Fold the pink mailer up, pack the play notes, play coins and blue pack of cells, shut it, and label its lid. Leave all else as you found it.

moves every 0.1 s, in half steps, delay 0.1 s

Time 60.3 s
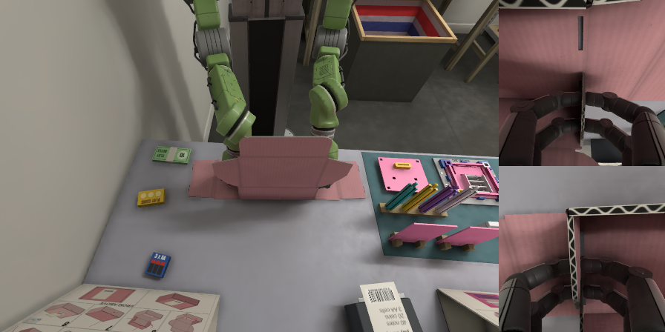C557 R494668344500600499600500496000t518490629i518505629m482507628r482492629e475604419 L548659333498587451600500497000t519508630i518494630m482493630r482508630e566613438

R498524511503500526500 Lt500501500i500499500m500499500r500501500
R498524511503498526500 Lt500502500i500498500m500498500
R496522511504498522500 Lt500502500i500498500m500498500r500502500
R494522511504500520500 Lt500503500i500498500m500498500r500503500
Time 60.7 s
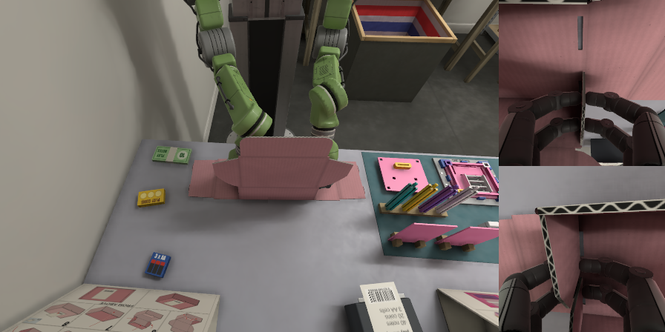C557 R494668344484599499599516497000t518489630i518504629m482507629r482492631e478603417 L548659333498587451600500497002t519510631i518492630m482491631r482509630e566613438

R494520509504500520500 Lt500508500i500491500m500491500r500508500
R494520509504500520500 L498498502502500500500t500513501i500486500m500486500r500513500
L502484510516500499500t500515500i500483500m500483500r500515500
L504466520530500498500t500510500m500488500
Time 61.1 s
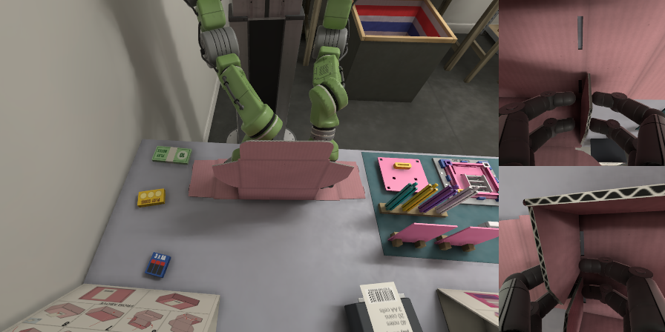C557 R494667344476597499597524496000t518489630i518504629m482507629r482491631e480602416 L548658333498588452600500497023t519521631i518482630m482481631r482519630e566613438

R494524509504500507500 L503454524538500498500
L503456526540498498500r500503500
L505460524537488501500
L507468523531472504500
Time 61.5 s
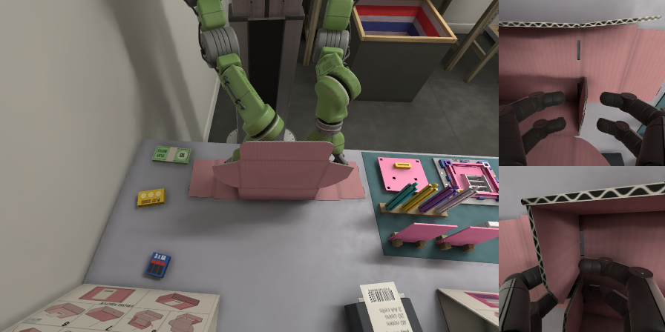C557 R494667344475597499597525496000t518489630i518504629m482506629r482491631e481602415 L550650339500597476600500498040t519528631i518473631m482472631r482527630e565610428

L511480524522450506500
L515490525513430505500
L520496527509420504500
L520498529509418504500
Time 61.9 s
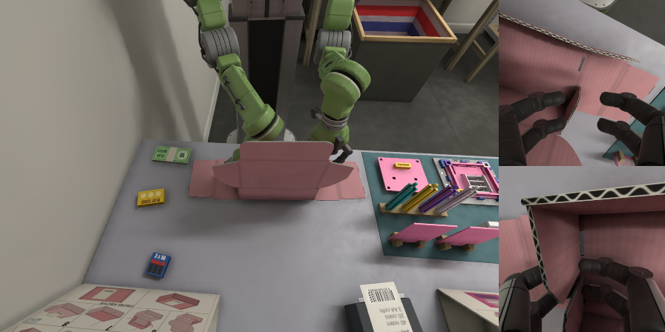C557 R494667344475597499597524496000t518489630i518504629m482506629r482491631e481602415 L552646345502599488593503536040t519528631i518473631m482472631r482528630e564608424

L523498532507418505500
L523498534507418505500
L524498538507420507500
L524498540507420507500
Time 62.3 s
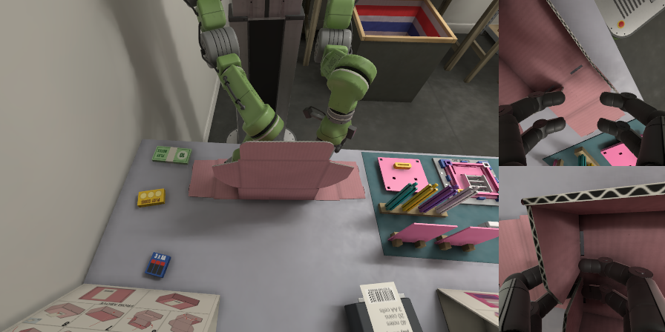C557 R494667344475597499597525496000t518489630i518504629m482506629r482491631e481602415 L557646352503600494558503582040t519528631i518473631m482472631r482528630e565608426

L525498544507418505500
L521500545507424503500
L514500528505452503500
L504500511502482502500
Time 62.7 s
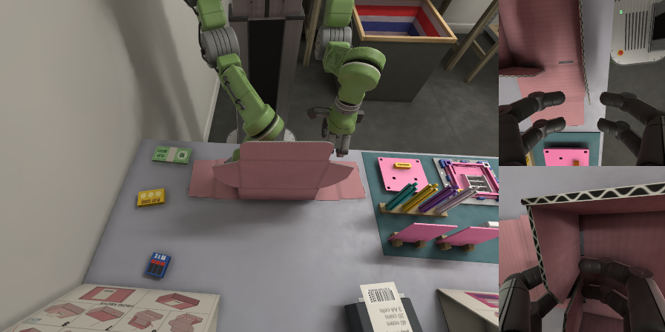C557 R494667344475597499597525496000t518489630i518504629m482506629r482491631e481602415 L562645361500600499507501600040t519528631i518473631m482472631r482528630e567610432

hold
hold
hold
hold
L497502496
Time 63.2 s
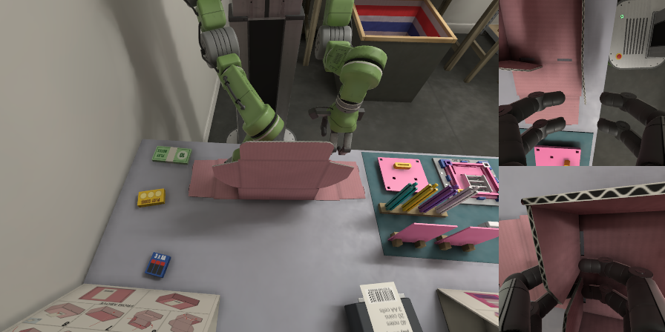C557 R494667344475597499597525496000t518489630i518504629m482506629r482491631e481602415 L562645361500600500503500600040t519528631i518473631m482472631r482528630e567610433

hold
hold
hold
L500538498500498500500
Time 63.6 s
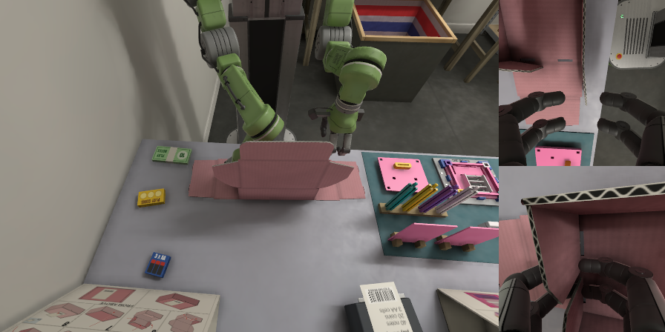C557 R494667344475597499597525496000t518489630i518504629m482506629r482491631e481602415 L562645361500600500504500600040t519528631i518473631m482472631r482528630e567610433

L499574496
L499592496
L499584494
L504554477498508500500
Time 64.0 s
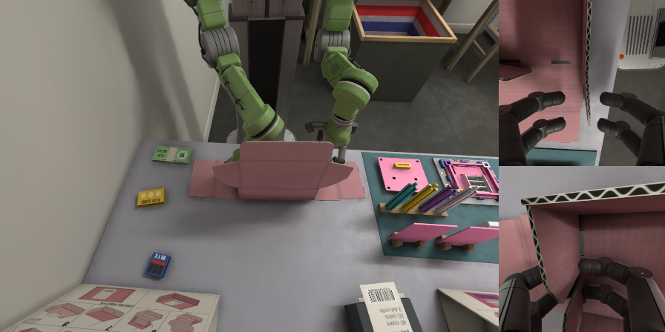C557 R494667344475597499597525496000t518489630i518504629m482506629r482491631e481602415 L562660361500600501503499600040t519528631i518472631m482472631r482528630e567613435

L508522460498518500500
L501502453498542500500
L488500460500564500500
L475498464500576500500
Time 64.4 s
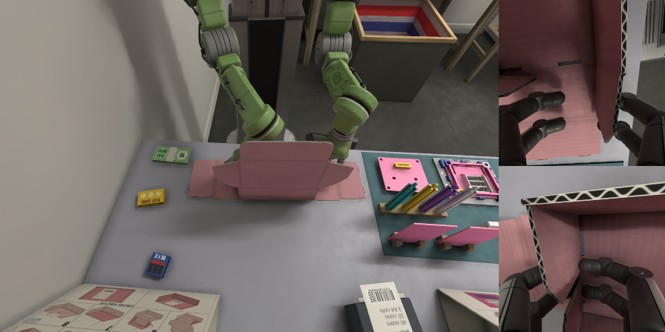C557 R494667344475597499597525496000t518489630i518504629m482506629r482491631e481602415 L562665353500600500523500597040t519529631i518472631m482472631r482528630e567612430

L467498470500576500500
L465500476498576500500t499498499
L462500481498576500500
L461500487500578500500
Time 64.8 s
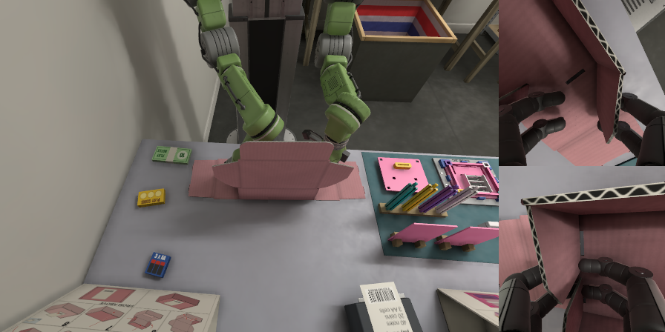C557 R494667344475597499597525496000t518489630i518504629m482506629r482491631e481602415 L556664348500600500570500571041t518529631i518472631m482472631r482528630e566611424

L458500494500578500500
L457500498500576500500t500498499
L458500502500574500500
L454500503500560500500
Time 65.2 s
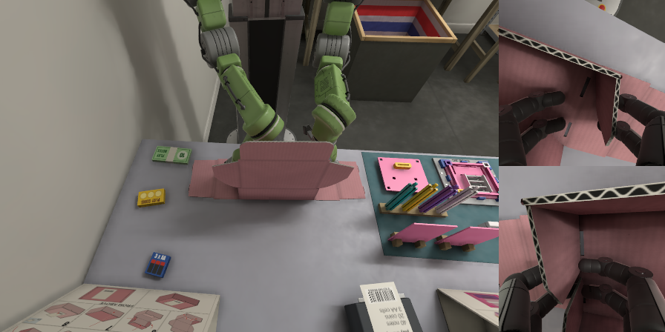C557 R494667344475597499597525496000t518489630i518504629m482506629r482491631e481602415 L548664347500600500597500524040t518528630i518472631m482472631r482528630e563610422

L448500506500542500500t500498500
L444500513500522500500
L445500521t501498500
L462500516
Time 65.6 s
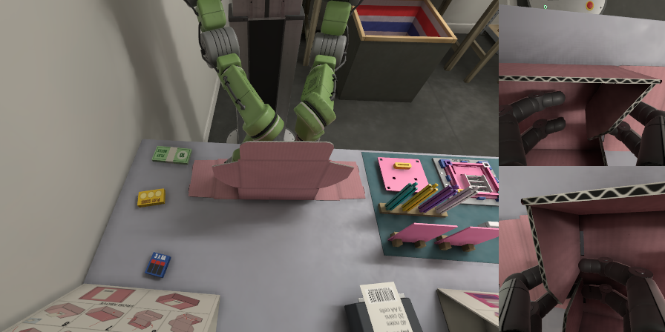C557 R494667344475597499597525496000t518489630i518504629m482506629r482491631e481602415 L538664349501600500600499497040t518528631i518472631m482472631r482528630e561609421

L485500507
hold
hold
hold
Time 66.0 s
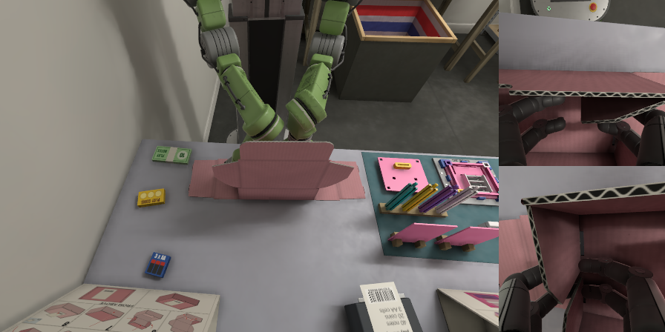C557 R494667344475597499597525496000t518489630i518504629m482506629r482491631e481602415 L534664350500600499600500497039t519527631i518472631m482472631r482528630e560610422

hold
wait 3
L504498497t499500500
L530482488
L557462480t500501500
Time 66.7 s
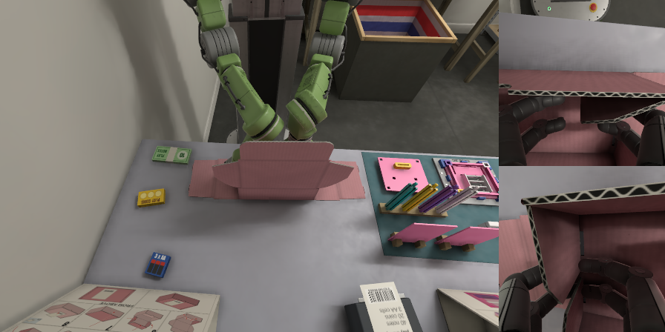C557 R494667344475597499597525496000t518489630i518504629m482506629r482491631e481602415 L535664350500600500600500497038t519527631i518472631m482472631r482528630e560610422

L558434484
L545416493500500502500t500499500i500501500m500502500r500498500
R492524510504500509500 L552420494502500508500t500497499i500505499m500505498r500495499
R491522508504500511500 L570444492503500516500t500493497i500510496m500510496r500490496
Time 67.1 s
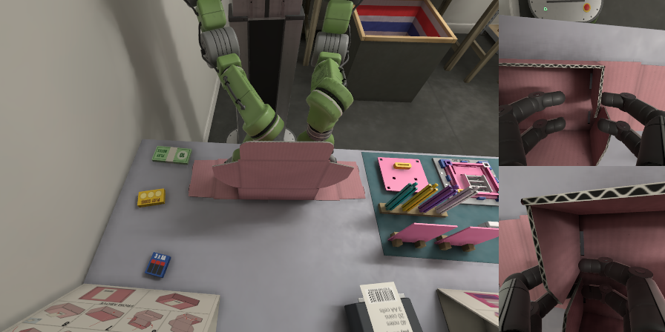C557 R494667344475597499597525496000t518489630i518504629m482506629r482491631e481602415 L545652347499600499600501497039t518527631i518473631m482472631r482528630e562608421

R493522505503498514500 L593468487502500522500t500499500i500501500m500500501r500500501
R493522505503498514500 L605486485501500524500t500502501i500497501m500497501r500503501
L605514483502500518500m500495502
L594542481502500508500
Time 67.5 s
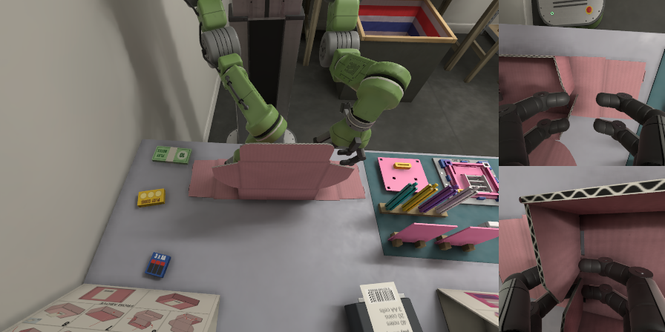C557 R494667344472596499596528497000t518489631i518504629m482506629r482491632e482601415 L562644346485599500599515497032t518524630i518477630m482476630r482524630e569606418

L584560483
R491524506504500507500 L575566485
L549570490
L519568494
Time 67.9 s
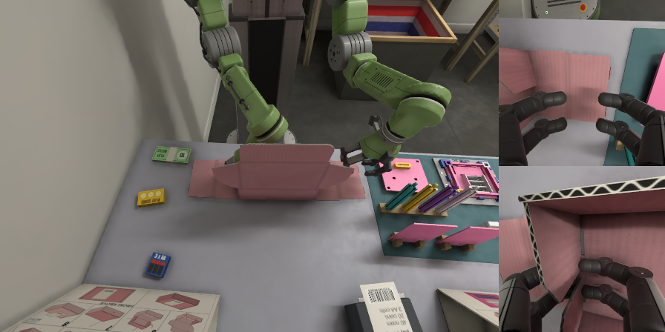C557 R494667344471596499596529497000t518489631i518504629m482506629r482491632e482601415 L581654343480598501598520497036t518526630i518474630m482474630r482526630e575606415

L502544498
L496518499
hold
hold
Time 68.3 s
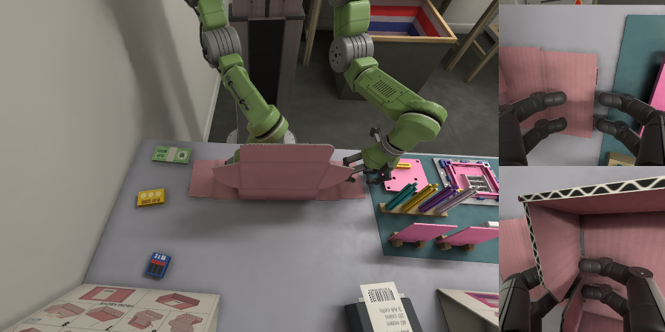C557 R494667344471596499596529497000t518489631i518504629m482506629r482491632e482601415 L583663342481598501598519498036t518526630i518474630m482474630r482526630e576607416

hold
L498500498500500500500
L498508498
L498524498
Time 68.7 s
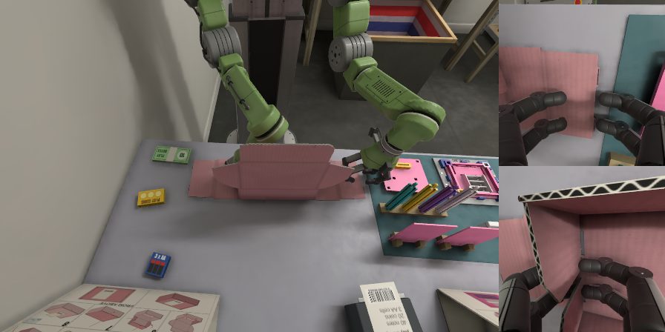C557 R494667344471596499596529497000t518489631i518504629m482506629r482491632e482601415 L583663342481598500598519497036t518526630i518474630m482474630r482526630e576607416

L496528499
L491516498
L486506501
L482506500
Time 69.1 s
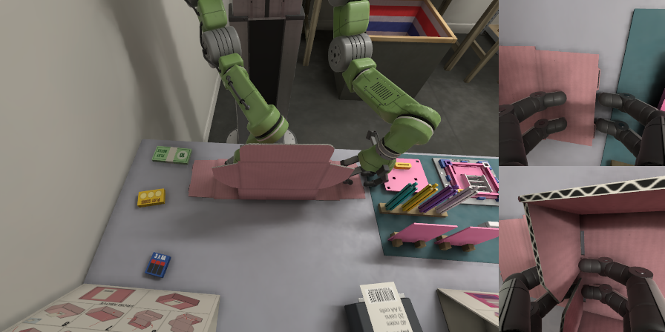C557 R494667344471596499596529497000t518489631i518504629m482506629r482491632e482601414 L583667342482598500598518498037t518527630i518474630m482474630r482526630e576608416

L484500499t500499501
L486490501r500499500
L488480500t500497500r500497500
L487472498t500495499
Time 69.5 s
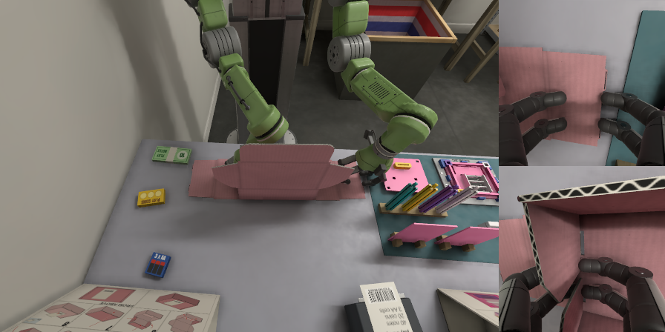C557 R494667344471596499596529497000t518488631i518504629m482506629r482491632e482601415 L581665342482598500598518498040t518530632i518474630m482474630r482529631e575608417

L481466498r500495499
L473462499t500493498
L465460499r500494498
L457462500t500491497r500493498
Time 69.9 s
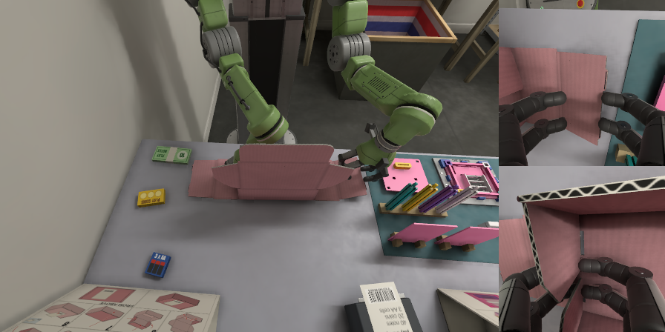C557 R494667344471596499596529497000t518488631i518504629m482506629r482491632e482601415 L579658342482598500598518498040t518530632i518474630m482474630r482529632e575607416

L449466502
L443474501t500491498r500494499
L451488502r500496500
L472498502r500499501
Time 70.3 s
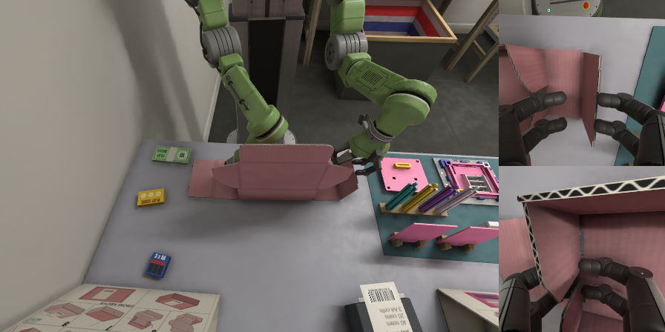C557 R494667344471596499596529497000t518488631i518504629m482506629r482491632e482601414 L570650342482598500598518497032t518522629i518474630m482474630r482522628e572607416

L506510499501500506500t500501501i500498500m500498500r500503502
L542522498501500514500t500504501r500505502
L565534497502500520500t500505502r500507503
L573542498503500524500t501505502r500506503
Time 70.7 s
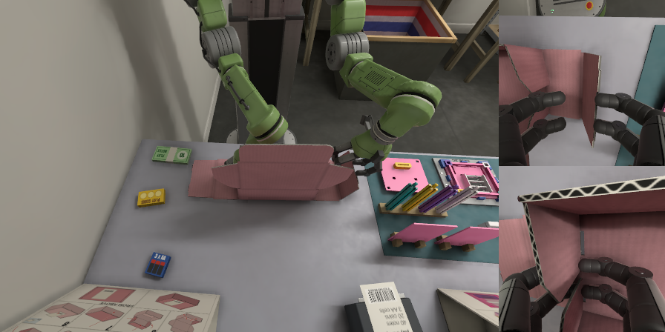C557 R494667344471596499596529497000t518488631i518504629m482506629r482491632e482601414 L574652342476597500597524497035t518523629i518473630m482472631r482524629e573607416

L556546497502500520500r500504502
L526552499t500502501r500501500
L500546500
L494526499t499501500
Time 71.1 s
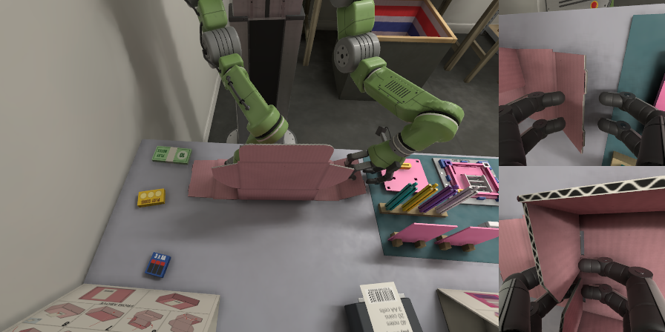C557 R494667344471596499596529497000t518488631i518504629m482506629r482491632e482601415 L583662342465594502594535497039t519527631i518472630m482472631r482528631e579606413

L498506498498498498500
hold
hold
L479504498
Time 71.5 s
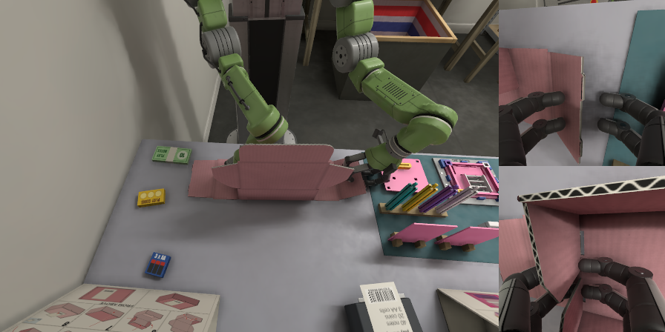C557 R494667344471596499596529497000t518488631i518504629m482506629r482491632e482601415 L582664342466594500594534498040t518528630i518472630m482472631r482528631e579607414

L459506498
L443504499
L439502502500500498500
L443500501500500490500
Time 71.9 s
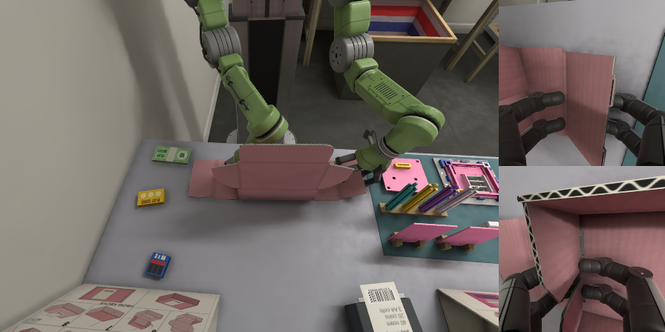C557 R494667344471596499596529497000t518488631i518504629m482506629r482491632e482601415 L574665342466594500594534498040t518528630i518472630m482472631r482528631e577607416

L453498499500500478500
L465492499500500461500
L471486500499500453500
L474476501499500455500
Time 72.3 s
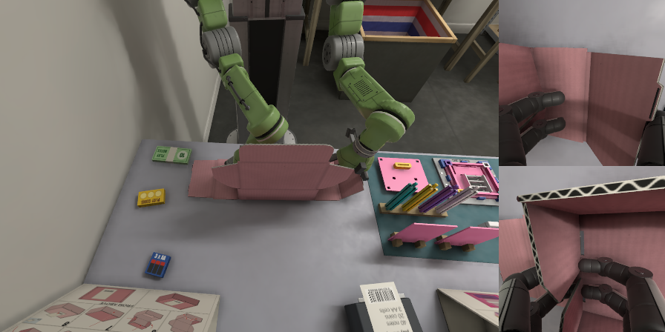C557 R494667344471596499596529497000t518488631i518504629m482506629r482491632e482601415 L567664342486599500599514498041t518529631i518472630m482472631r482529631e571608418

L475464499498500462500t501498500r500498499
L469458500500500469500r500497499
L463458499501500475500t500497499
L455458499502500487500
